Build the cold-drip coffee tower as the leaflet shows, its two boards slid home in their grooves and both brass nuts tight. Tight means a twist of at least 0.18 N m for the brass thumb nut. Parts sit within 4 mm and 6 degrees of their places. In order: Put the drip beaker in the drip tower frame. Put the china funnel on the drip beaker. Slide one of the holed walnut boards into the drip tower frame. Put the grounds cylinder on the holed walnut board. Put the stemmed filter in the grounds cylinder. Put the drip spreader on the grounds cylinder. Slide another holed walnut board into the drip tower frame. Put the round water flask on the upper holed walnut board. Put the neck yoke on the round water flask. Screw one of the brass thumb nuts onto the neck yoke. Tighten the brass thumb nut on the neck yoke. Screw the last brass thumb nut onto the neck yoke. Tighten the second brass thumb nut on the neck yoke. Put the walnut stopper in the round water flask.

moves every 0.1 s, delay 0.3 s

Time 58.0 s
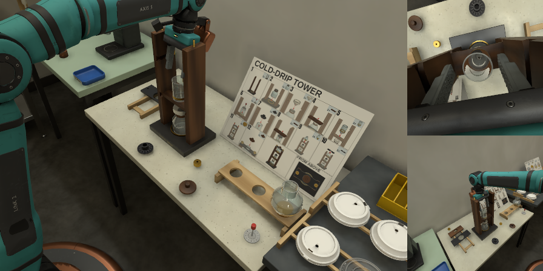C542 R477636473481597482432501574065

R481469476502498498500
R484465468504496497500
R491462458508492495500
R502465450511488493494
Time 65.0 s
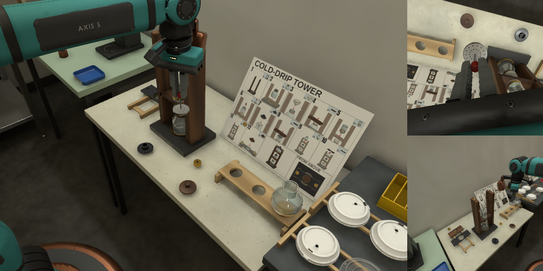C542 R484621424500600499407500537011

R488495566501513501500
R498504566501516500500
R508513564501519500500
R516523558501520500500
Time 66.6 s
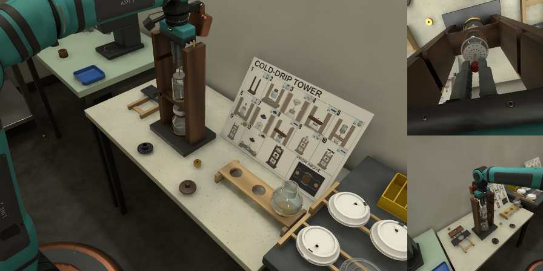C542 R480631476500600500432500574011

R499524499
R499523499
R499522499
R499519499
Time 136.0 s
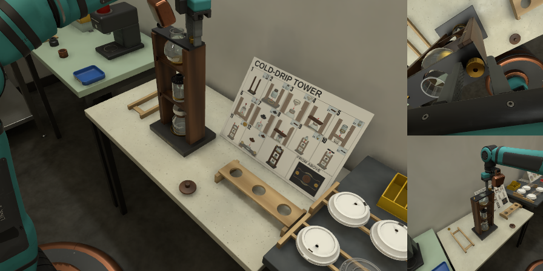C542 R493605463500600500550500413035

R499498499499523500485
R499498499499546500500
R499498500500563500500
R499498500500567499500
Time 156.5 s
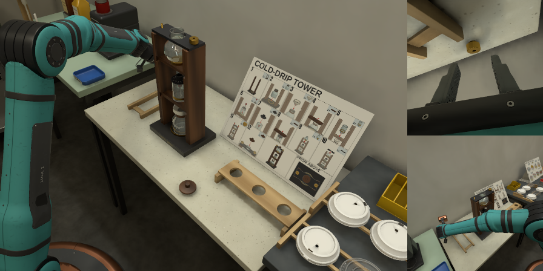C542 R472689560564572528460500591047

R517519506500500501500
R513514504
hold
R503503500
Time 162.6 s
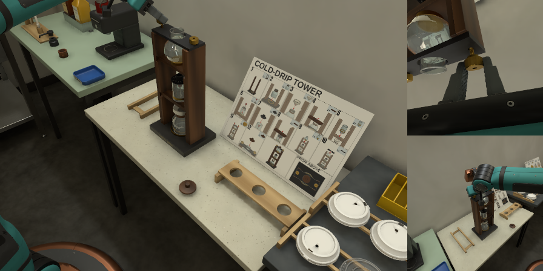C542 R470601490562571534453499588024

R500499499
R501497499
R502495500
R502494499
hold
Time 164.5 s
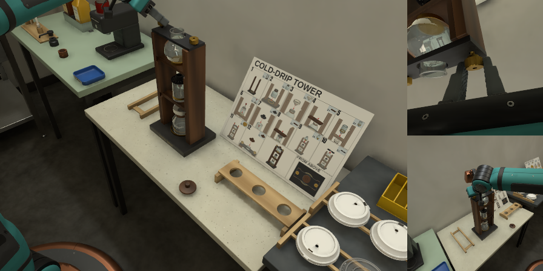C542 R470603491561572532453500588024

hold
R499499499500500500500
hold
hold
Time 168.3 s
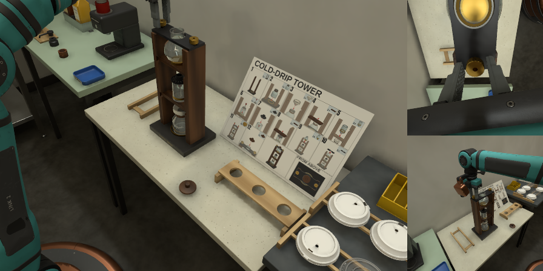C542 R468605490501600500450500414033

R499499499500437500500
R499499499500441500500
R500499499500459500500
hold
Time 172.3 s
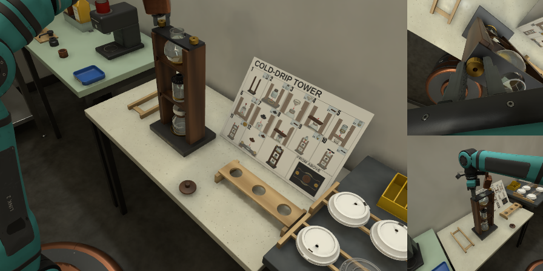C542 R468605490500600500600500490025

hold
R499498499500477500510
R499498499500454500509
R499499499500438500500
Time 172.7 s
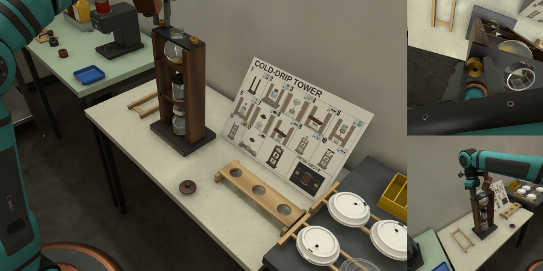C542 R468605490500600500596500471025

R500500499500434500500
R500499499500433500500
R499499499500432500500
R499499499500432500500
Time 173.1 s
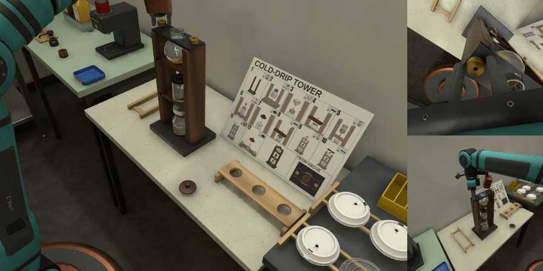C542 R468605490500600500599500514034

R499499499500433500500
R500499499500433500500
R499499499500433500500
R499499499500433500500
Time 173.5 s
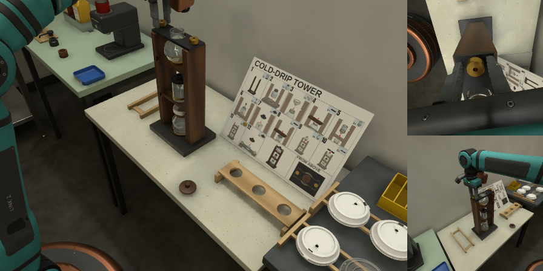C542 R468605490500600500557500582034

R499498499500433500500
R500498499501433500500
R500499499501432500500
R500499499500432500500
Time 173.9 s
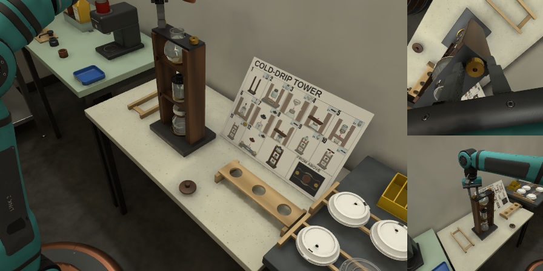C542 R468605490500600499478501598034

R499499499500433500500
R499499499500433501500
R499499499500433501500
R500498499500433500500
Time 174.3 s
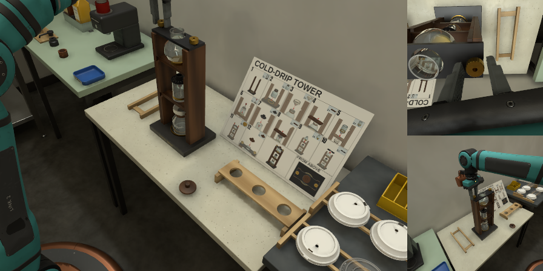C542 R468605489501600500413501549034

R500498499500433500500
R500498499500433500500
R499499499499432500500
R499499499499432500500
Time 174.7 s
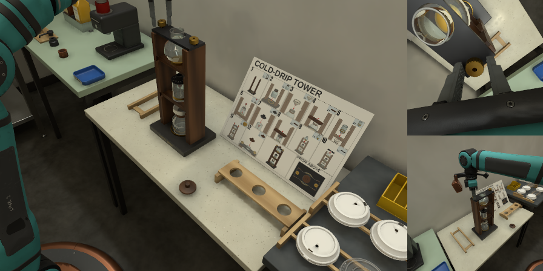C542 R468605490500600500405500469034

R499499499499433500500
R500499499500433501500
R500499499500433501500
R500499499500433500500
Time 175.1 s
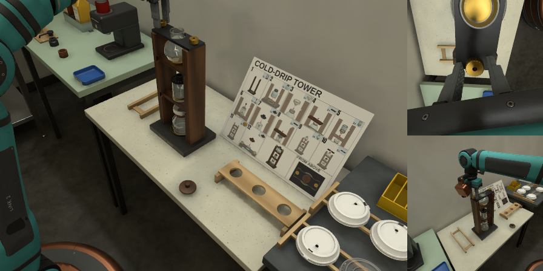C542 R468605489501600500459500409034

R499499500499437500500
R499498499499456500500
R499499500500477500500
R499499499500493500500
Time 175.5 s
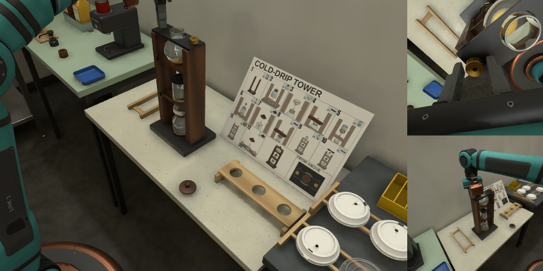C542 R468605489500600500539500408034

hold
hold
hold
hold
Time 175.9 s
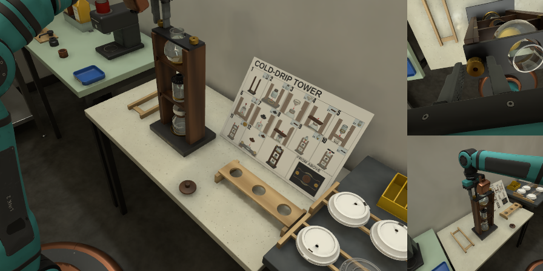C542 R468605490500600500572500430034

R500499499500523500486
R500499499500546500500
R500499499500563500500
R500499499500567499500
R500499499500567499500
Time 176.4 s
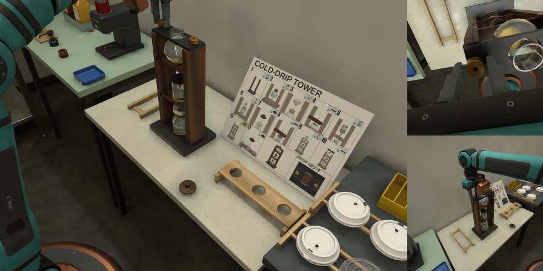C542 R468605490500600500567500426030

R500499499501567499493
R500499499501568500504
R500499499501568499500
R500499499501567499500
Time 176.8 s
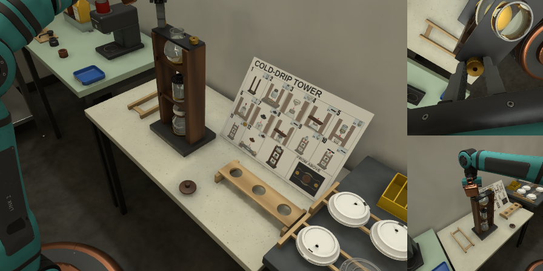C542 R468605490500600499495499400025

R500499499501567499500
R500499499501567499500
R500499499500568499500
R500499499500567499500
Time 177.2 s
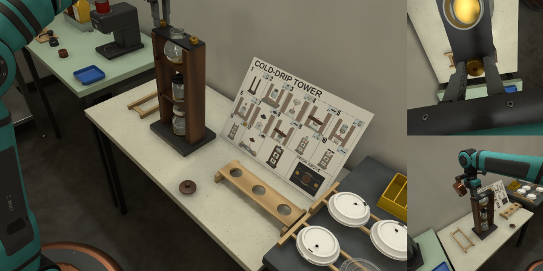C542 R468605490500600499423500437025

R499499499500567499500
R500499499500567499500
R500499499500568499500
R500499499500568499500
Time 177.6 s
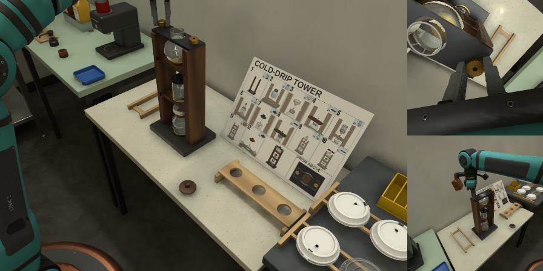C542 R468605490500600499401500514025

R499499499500567499500
R499499499500567499500
R499499499500567499500
R499499499500567499500
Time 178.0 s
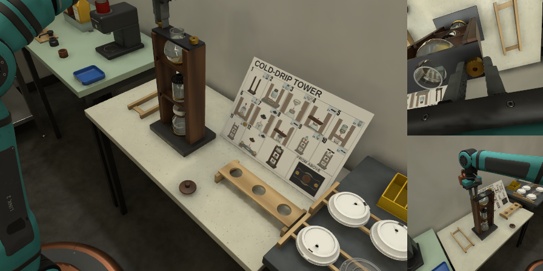C542 R468605490499600500444500583025

R500499499500567500500
R500499499500568500500
R500499499500568500500
R500499499500567500500
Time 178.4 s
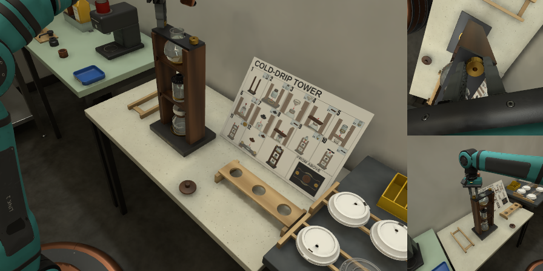C542 R468605490500600500523500597025

R500499499500567500500
R500499499500567500500
R500499499500564500500
R500499499500545500500
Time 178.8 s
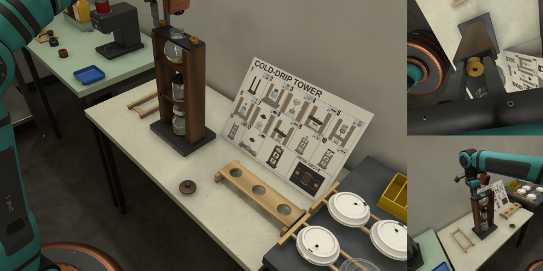C542 R468605489500600500587500549025

hold
hold
hold
hold
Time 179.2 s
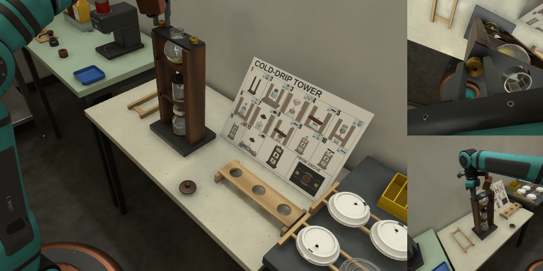C542 R468605489500600500597500476025

R500499499500477500510
R500499499500454500509
R500499499500437500500
R499499499500433500500
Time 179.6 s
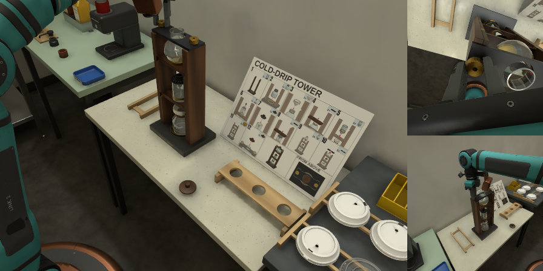C542 R468605489500600500596500471025

R499498499500433500500
R499498499500433500500
R499499499500433500500
R499499499500432500500
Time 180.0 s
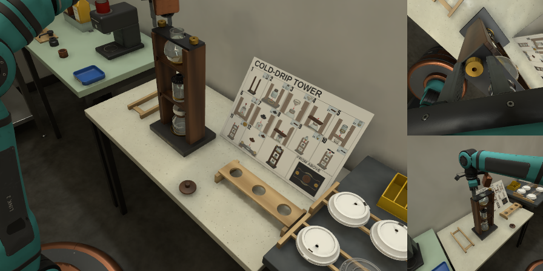C542 R468605489500600500594500534034

R500499499500432500500
R500498499500432500500
R500499499500433500500
R499499499500433500500
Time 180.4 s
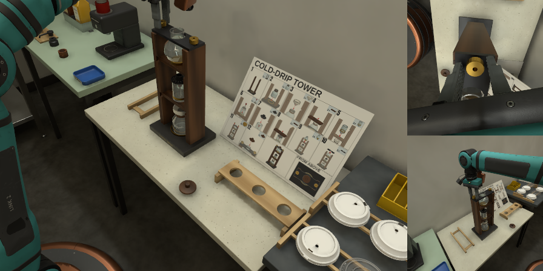C542 R468605489500600499539501592034

R499499499500433500500
R499499499500433500500
R500499499500433501500
R500499499500433501500
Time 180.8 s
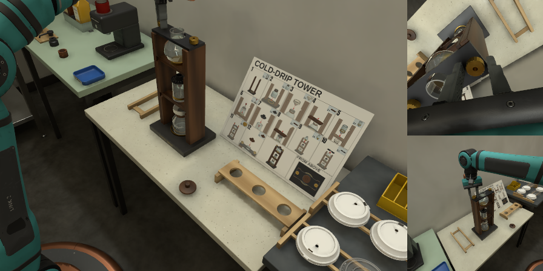C542 R468605489500600499458501591034

R500498499500433501500
R499498499500432500500
R499498499500432500500
R499499499500433501500
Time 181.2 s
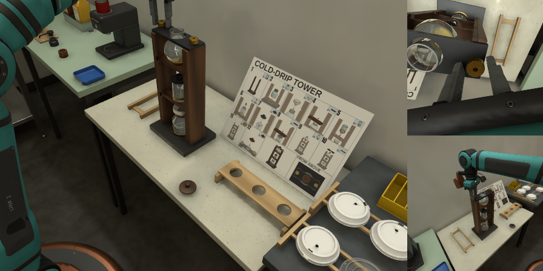C542 R468605489500600499405501530034

R500499499500433501500
R500499499500433501500
R500499499500433500500
R499499499500433500500
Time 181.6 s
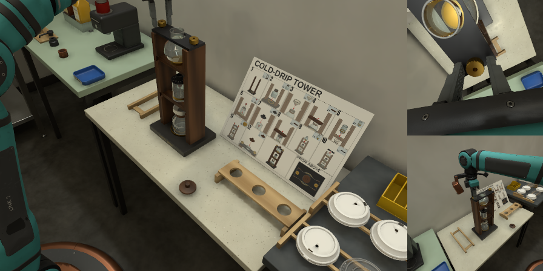C542 R468605489501600500413500450034

R499499500500432500500
R499499500499432500500
R499499499499433500500
R499499499499437500500
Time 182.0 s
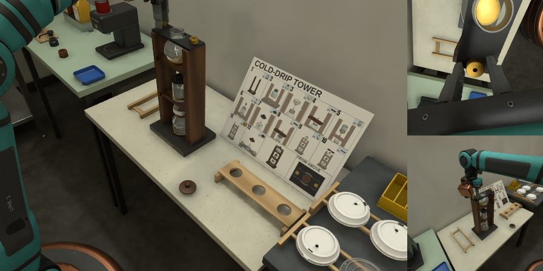C542 R468605489500600500478500402034

R500498499500456500500
R500498499500477500500
hold
R499499499
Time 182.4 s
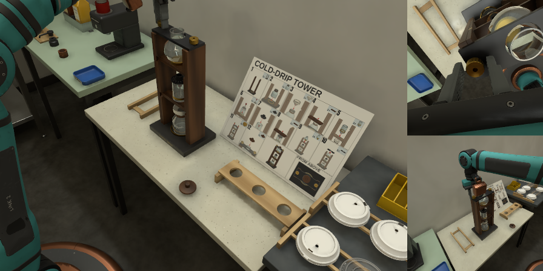C542 R468605490500600500556500417034

hold
hold
hold
R500499499500524500486
R500499499500547500500
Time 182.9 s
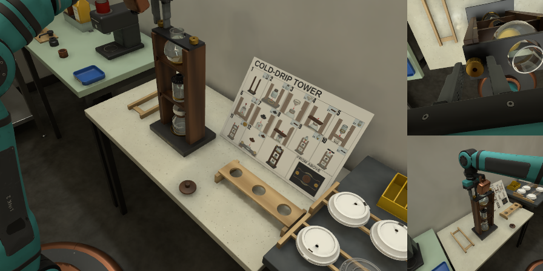C542 R468605490500600500572500430034

R499499499500563500500
R500499499500566500500
R500499499501567500500
R500499499501568499494
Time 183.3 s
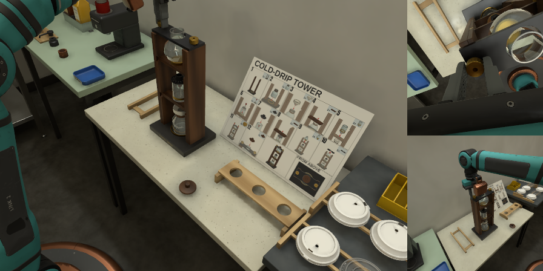C542 R468605490500600500545499410025

R500499499500568499500
R500499499500567499500
R500499499501567500500
R500499499501567499500
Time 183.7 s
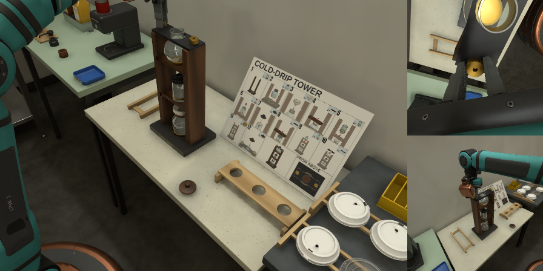C542 R468605490500600500464500407025

R500499499501568499500
R500499499500568499500
R500499499500568499500
R500499499500567499500
